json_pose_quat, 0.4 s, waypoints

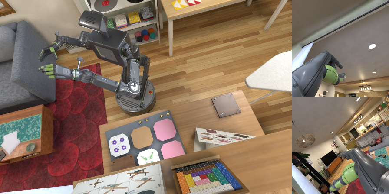R 316 -399 1210, 79 61 -8, 60 -73 32, 96, tips 15 -12 123, 21 106 124, 4 106 125, -13 107 122, -28 104 102. L 500 -28 1519, 49 -86 15, -14 -24 -96, 8, tips 15 -30 124, 15 -62 126, 6 -44 75, -10 -40 66, -21 -39 60. Base. Camera 681 773 2226, -31 -28 -91, -42 90 -14
{"right": {"position": [0.316, -0.399, 1.210], "rotation": [0.112, -0.645, -0.349, -0.670], "gripper": 0.096, "thumb": [0.015, -0.012, 0.123], "index": [0.021, 0.106, 0.124], "middle": [0.004, 0.106, 0.125], "ring": [-0.013, 0.107, 0.122], "little": [-0.028, 0.104, 0.102]}, "left": {"position": [0.500, -0.028, 1.519], "rotation": [0.103, -0.244, 0.606, -0.750], "gripper": 0.008, "thumb": [0.015, -0.030, 0.124], "index": [0.015, -0.062, 0.126], "middle": [0.006, -0.044, 0.075], "ring": [-0.010, -0.040, 0.066], "little": [-0.021, -0.039, 0.060]}, "base": [0.000, 0.000, 0.000]}

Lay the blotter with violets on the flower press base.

{"right": {"position": [0.317, -0.399, 1.210]}, "left": {"position": [0.509, -0.073, 1.410], "rotation": [0.309, -0.070, 0.750, -0.580], "index": [0.015, -0.063, 0.126], "middle": [0.006, -0.044, 0.074]}}
